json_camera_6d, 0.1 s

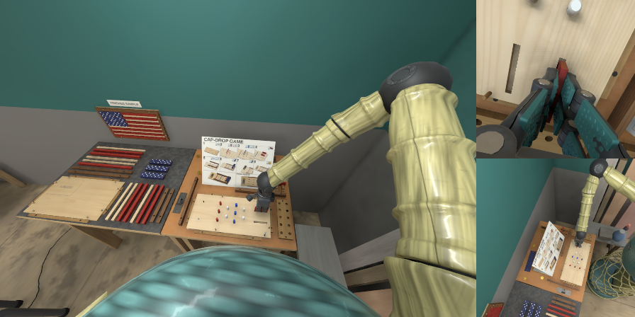R 121 258 830, 0 70 72, 11 -71 69, 7. Base. Camera 1684, 0 -69 -72
{"arm": {"position": [0.121, 0.258, 0.830], "rotation": [-0.994, -0.076, 0.073, 0.105, -0.714, 0.692], "gripper": 0.007}, "base": [0.000, 0.000, 0.000]}

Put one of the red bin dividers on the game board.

{"arm": {"position": [0.120, 0.261, 0.833], "rotation": [-0.995, -0.071, 0.073, 0.102, -0.715, 0.692], "gripper": 0.000}, "base": [0.000, 0.000, 0.000]}
